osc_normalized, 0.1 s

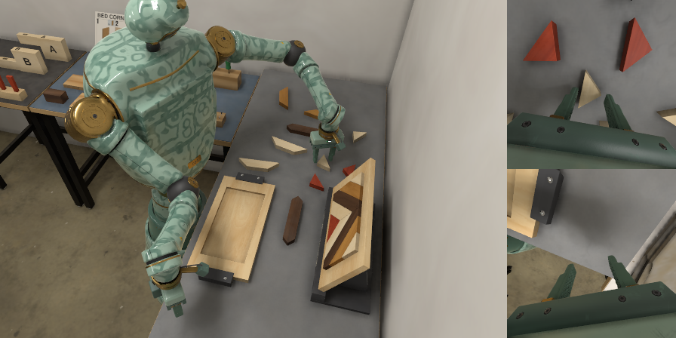R 425 -362 95, -1 -1 -100, 89 -45 -1, 60. L 424 383 38, 0 -1 -100, -67 -75 1, 49. Base. Camera 867 -592 1063, -43 54 -72, 78 62 0

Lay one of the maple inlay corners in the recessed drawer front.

[0.000, 0.000, 0.000, 0.000, 0.000, 0.000, -0.10, -0.001, -0.001, -0.027, 0.000, 0.000, 0.000, 0.11, 0.000, 0.000, 0.000]
